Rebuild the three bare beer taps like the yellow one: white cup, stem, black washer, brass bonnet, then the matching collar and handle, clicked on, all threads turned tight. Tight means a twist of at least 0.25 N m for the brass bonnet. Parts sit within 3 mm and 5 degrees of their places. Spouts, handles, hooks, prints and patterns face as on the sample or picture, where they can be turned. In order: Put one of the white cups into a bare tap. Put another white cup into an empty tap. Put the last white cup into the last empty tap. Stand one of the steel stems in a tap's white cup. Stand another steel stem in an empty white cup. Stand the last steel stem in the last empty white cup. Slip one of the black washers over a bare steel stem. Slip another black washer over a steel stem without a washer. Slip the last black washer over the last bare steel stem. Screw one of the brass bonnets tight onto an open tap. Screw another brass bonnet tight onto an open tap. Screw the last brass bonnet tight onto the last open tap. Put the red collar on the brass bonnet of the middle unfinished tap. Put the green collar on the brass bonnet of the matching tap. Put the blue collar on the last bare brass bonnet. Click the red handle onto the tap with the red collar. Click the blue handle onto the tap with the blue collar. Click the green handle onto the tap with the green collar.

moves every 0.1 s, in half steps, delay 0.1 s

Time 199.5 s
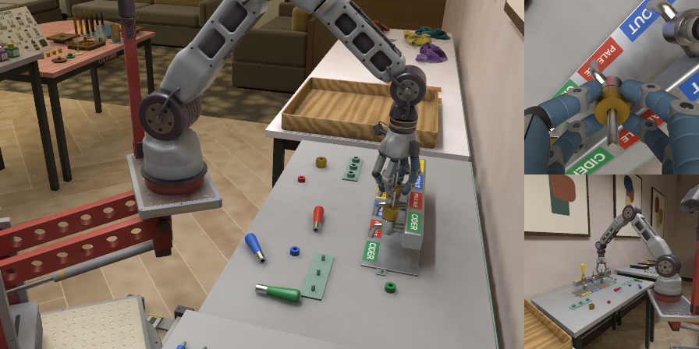C526 R581641524500600500586500551013t519486647i518515647m482516646r482485647e506523544

R500500500500506500500t500499500i500494500m500496500r500505500
R500500500500542500500t500504498i500494497m500495498r500506497
R500502500500582500500t500511495i500483492m500483493r500517492
R500502500500600500500t500519491i500473485m500474486r500527485
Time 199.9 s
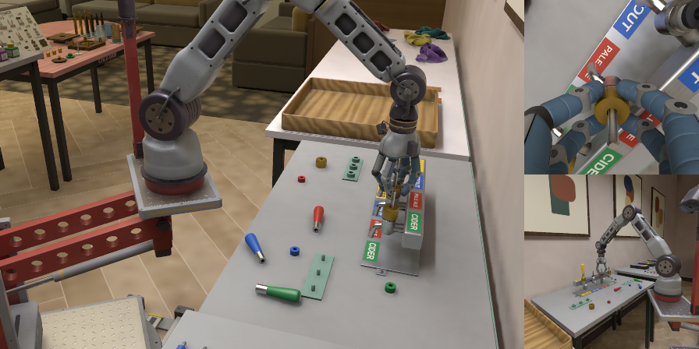C526 R581641524500600500598500521007t519488645i518512646m482513646r482488646e506523544

R500500500500602500500
R500498500502604499500t499516492i500472484m500475486r500528484
R500498500502606499500
R500498500500604500500
